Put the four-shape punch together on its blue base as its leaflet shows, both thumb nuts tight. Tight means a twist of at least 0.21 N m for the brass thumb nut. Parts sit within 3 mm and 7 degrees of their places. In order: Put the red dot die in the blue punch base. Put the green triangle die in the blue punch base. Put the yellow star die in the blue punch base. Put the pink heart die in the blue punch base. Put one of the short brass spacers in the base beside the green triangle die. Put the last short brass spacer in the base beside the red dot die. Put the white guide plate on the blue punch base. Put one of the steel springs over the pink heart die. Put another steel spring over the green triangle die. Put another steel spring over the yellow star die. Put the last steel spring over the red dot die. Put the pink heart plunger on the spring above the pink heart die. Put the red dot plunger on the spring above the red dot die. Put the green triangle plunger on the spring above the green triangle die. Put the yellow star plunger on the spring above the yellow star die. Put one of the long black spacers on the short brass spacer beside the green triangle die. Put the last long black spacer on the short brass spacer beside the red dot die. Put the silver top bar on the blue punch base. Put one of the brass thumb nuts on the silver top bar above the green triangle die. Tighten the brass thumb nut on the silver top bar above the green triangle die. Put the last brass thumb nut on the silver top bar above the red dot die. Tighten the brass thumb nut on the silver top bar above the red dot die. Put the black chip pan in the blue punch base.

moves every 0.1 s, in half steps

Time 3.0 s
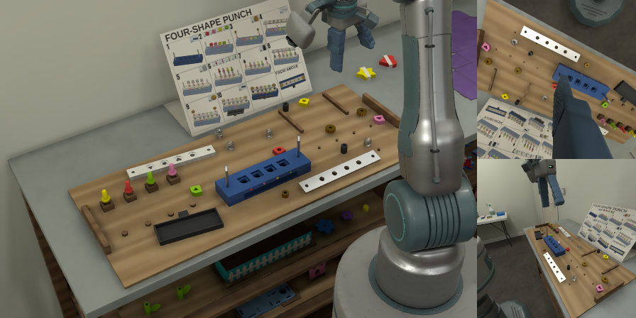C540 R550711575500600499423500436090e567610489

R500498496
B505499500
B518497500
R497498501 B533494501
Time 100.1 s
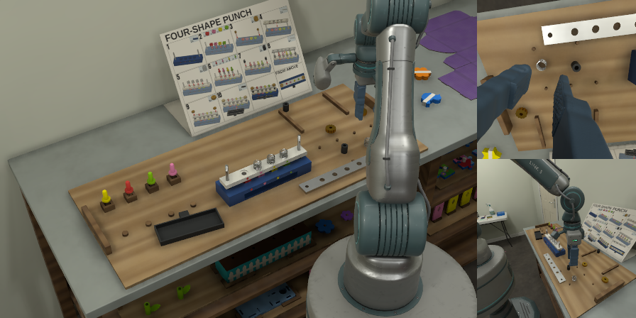C540 R574768602499600499401499484033e567645525

R534590512501468498500
R510586502501482498500
R499566497
R499540497
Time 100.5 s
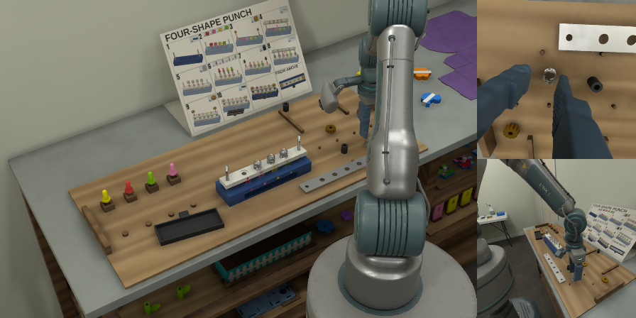C540 R577784603499600499404499473033e570652535

R500516496
hold
hold
hold
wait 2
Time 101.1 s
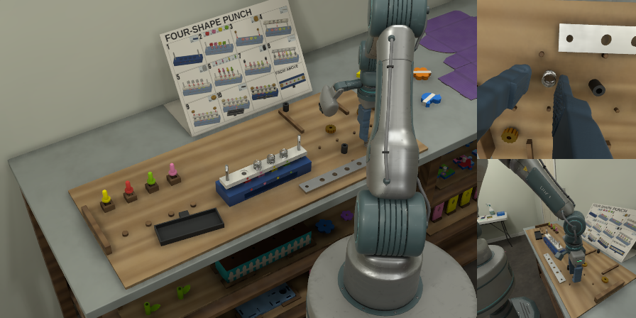C540 R577785603500600499404499474033e570653536

R497498496
hold
hold
hold
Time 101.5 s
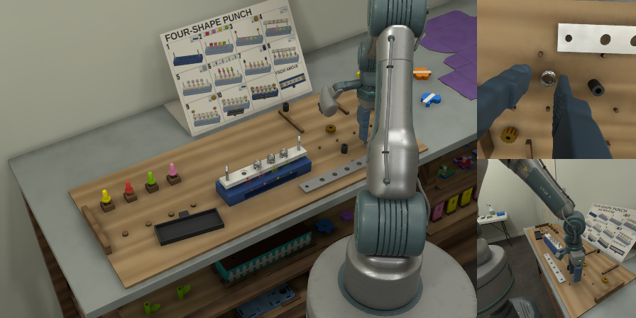C540 R577785603500600499404499474033e570653536

R497514501
R495532502
R497534501
R501520498501500498467
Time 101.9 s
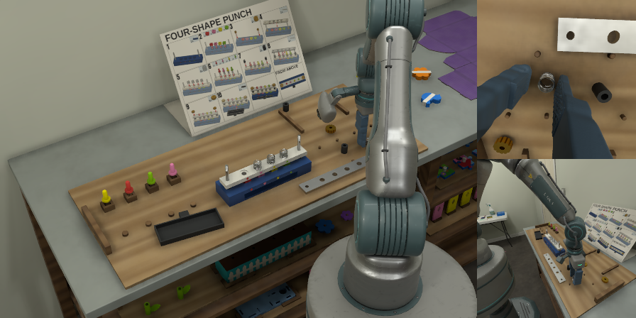C540 R576791604500600499404499474033e570656540

R504506497
hold
hold
hold
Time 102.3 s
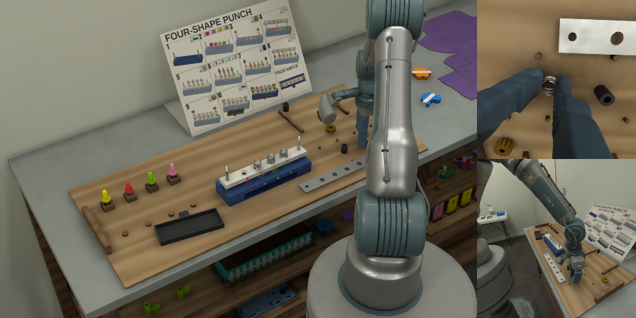C540 R576792604500600500404500474019e570657540

hold
R499496497
R499494497
R499486497
R499462497
R499432497
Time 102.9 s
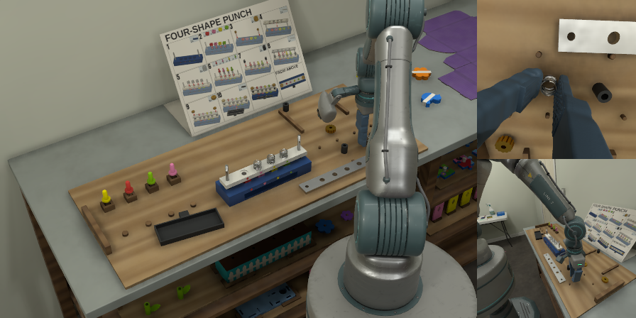C540 R576789604500600500404500474019e570655538

R499398497
R492378494500506500500
R458392478499520502500
R418422459499534502500
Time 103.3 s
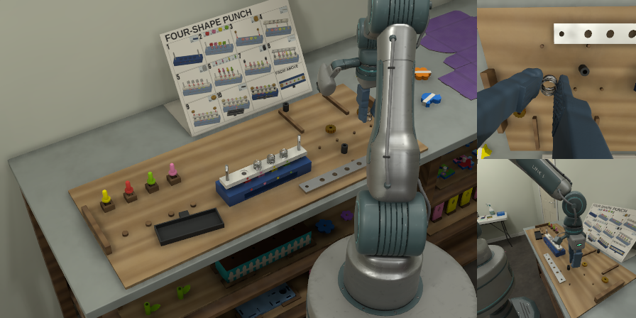C540 R573767602500600500402500480019e567645526

R387460444498544499500
R376484439500550500500
R373498437499556502500
R373500437500560504500
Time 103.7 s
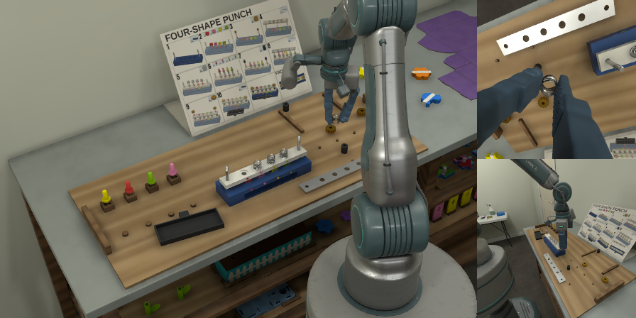C540 R548762591501600500401501515019e557640516

R371500436500562504500
R371500436499562502500
R371498436499560502500
R371500436499558502500
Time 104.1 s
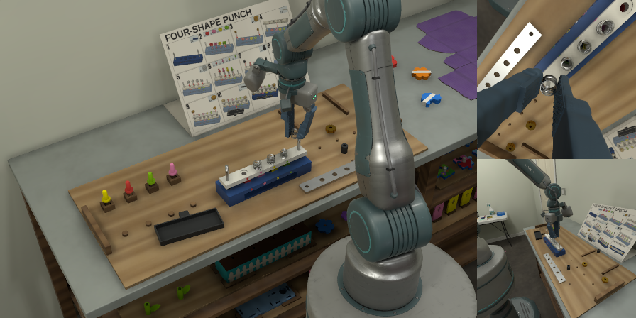C540 R522762579502600500418501557019e548638510

R371500436498556504500
R376506439498552504500
R402532451499540502500
R432560465499530502500
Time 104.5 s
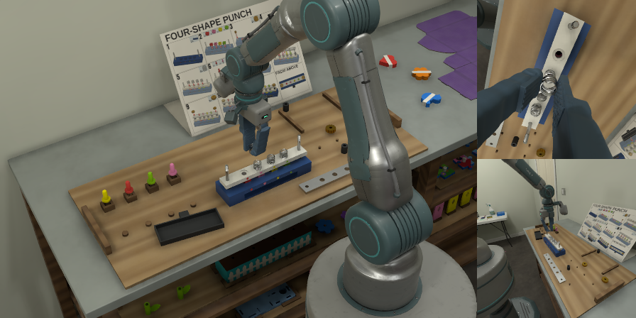C540 R497765567502600500443501582019e537639507

R467564482
R490550493501506503500
R501526498501502503500
hold
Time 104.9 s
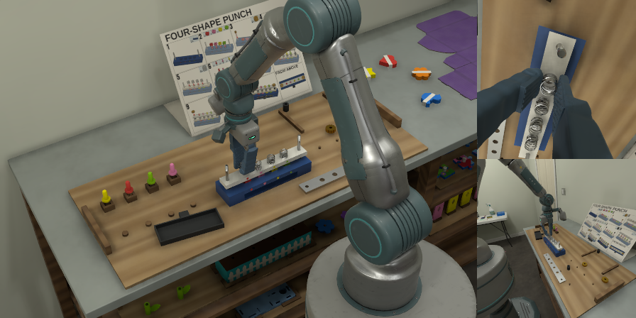C540 R493775565501600500449501586019e532643512

hold
hold
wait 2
R503498499
hold
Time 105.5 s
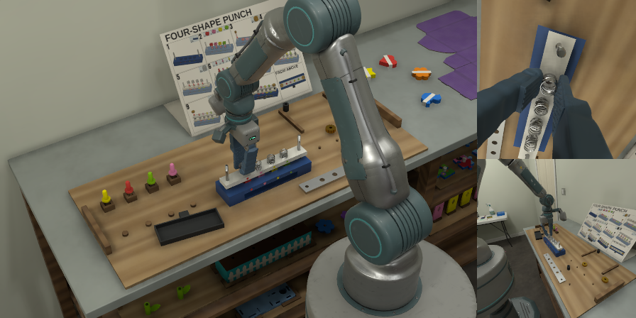C540 R493776565500600500449500586019e532643512

hold
hold
R502502501504500491500
R502504501510498485500
R501506498509498486500
